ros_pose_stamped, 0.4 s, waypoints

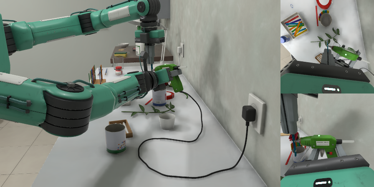R 735 241 181, 68 73 -3, 69 -62 37, 52. L 651 293 226, 1 1 -100, 84 -55 1, 1. Base. Camera 636 -801 438, -3 95 -30, 100 2 -4
right_pose: {position: {x: 0.7349, y: 0.2410, z: 0.1812}, orientation: {x: -0.591, y: -0.407, z: -0.679, w: 0.153}}
right_gripper: {position: 0.0522}
left_pose: {position: {x: 0.6508, y: 0.2934, z: 0.2261}, orientation: {x: 0.879, y: 0.477, z: 0.006, w: 0.000}}
left_gripper: {position: 0.0010}
base: {forward: 0.0000, left: 0.0000, turn_left: 0.000}

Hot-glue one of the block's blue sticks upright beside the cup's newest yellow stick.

right_pose: {position: {x: 0.7346, y: 0.2413, z: 0.1816}, orientation: {x: -0.591, y: -0.407, z: -0.680, w: 0.153}}
right_gripper: {position: 0.0552}
left_pose: {position: {x: 0.6419, y: 0.3059, z: 0.2212}, orientation: {x: 0.875, y: 0.484, z: 0.006, w: 0.001}}
left_gripper: {position: 0.0000}
base: {forward: 0.0000, left: -0.0001, turn_left: 0.000}
